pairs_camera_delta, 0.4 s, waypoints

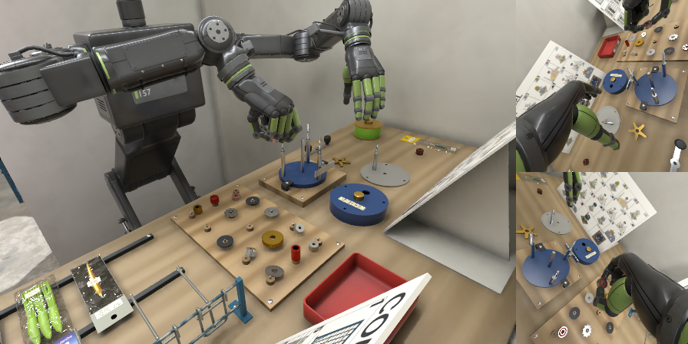R 35 -58 605, 6 87 49, 92 14 -37, 7, tips 18 31 107, 18 62 108, 6 44 65, -10 42 58, -21 41 52. L 233 -158 725, 7 86 50, -3 -50 86, 96, tips 15 12 123, 21 -106 124, 4 -106 125, -13 -107 122, -28 -104 102. Base. Camera 408, -7 -87 -49

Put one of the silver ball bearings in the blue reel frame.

R: position x=+53 y=-45 z=+62 rotation rx=+0.0 ry=+2.8 rz=+1.4 grip=-7 thumb thumb_x=+0 thumb_y=+2 thumb_z=-1 index index_x=+1 index_y=-4 index_z=-2 middle middle_x=+0 middle_y=+0 middle_z=+0 ring ring_x=+0 ring_y=+0 ring_z=+0 little little_x=+0 little_y=+0 little_z=+0 | L: position x=+0 y=+0 z=+0 | base forward=+0 left=+0 turn_left=+0.0
